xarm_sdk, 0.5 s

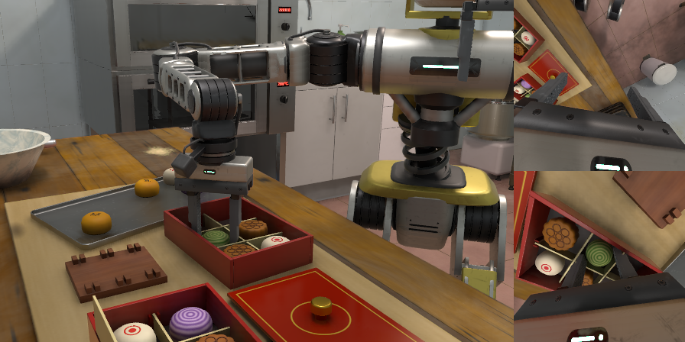R 406 -328 50, 0 0 -100, 9 -100 0, 50. L 398 68 312, 0 0 -100, 0 100 0, 110. Base. Camera 1115 -53 386, -92 -27 -30, -28 96 1
right.set_servo_cartesian([405.9, -327.6, 49.6, -180.0, 0.2, 5.4])
right.set_gripper_position(388)
left.set_servo_cartesian([398.2, 68.3, 312.1, -180.0, 0.0, -180.0])
left.set_gripper_position(850)
base.move(0.0, 0.0, 0.0)

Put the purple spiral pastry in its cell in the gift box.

right.set_servo_cartesian([352.4, -358.9, 102.9, -180.0, 0.0, 5.4])
right.set_gripper_position(442)
left.set_servo_cartesian([398.0, 68.5, 312.2, -180.0, 0.0, -180.0])
base.move(-0.1, 0.0, 0.0)
